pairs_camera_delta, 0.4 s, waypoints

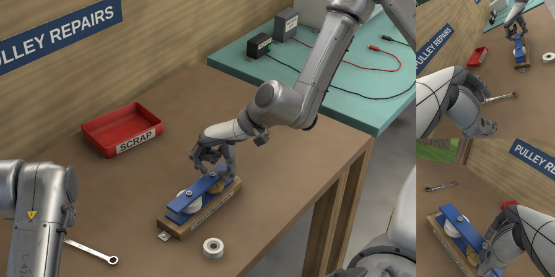R 10 80 1178, -10 85 52, -95 -24 21, 12, tips 16 30 122, 18 71 124, 7 47 80, -11 43 71. L -255 163 894, -1 79 62, -8 61 -79, 47, tips 13 -19 134, 26 -82 135, 6 -82 135, -11 -44 71. Base. Camera 861, 1 -79 -61

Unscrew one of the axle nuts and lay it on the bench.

R: position x=+0 y=+0 z=+0 grip=-9 thumb thumb_x=+1 thumb_y=+6 thumb_z=+0 index index_x=+1 index_y=-6 index_z=+0 middle middle_x=+0 middle_y=+0 middle_z=+0 ring ring_x=+0 ring_y=+0 ring_z=+0 | L: position x=+0 y=+0 z=+0 grip=-1 thumb thumb_x=+0 thumb_y=-1 thumb_z=-1 middle middle_x=+0 middle_y=+0 middle_z=+0 ring ring_x=+0 ring_y=+0 ring_z=+0
